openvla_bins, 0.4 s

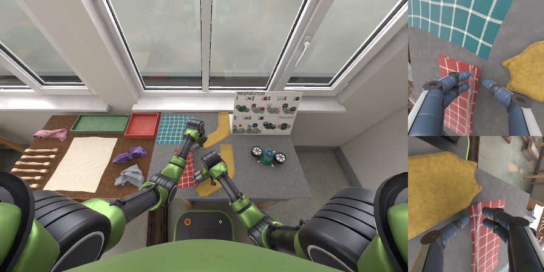R -32 253 842, -54 60 58, -77 -8 -63, 22, tips 0 -20 146, 12 19 147, -12 19 147. L -75 80 953, -41 56 72, 89 7 46, 21, tips 0 20 145, 12 -19 146, -12 -18 146. Base. Head 0 57. Camera 1633, 0 -54 -84

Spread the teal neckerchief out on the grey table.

136 114 108 128 128 128 43 128 129 128 128 128 128 128 128 128 136 114 107 128 128 128 43 128 128 128 128 128 128 128 128 128 128 128 128 128 128
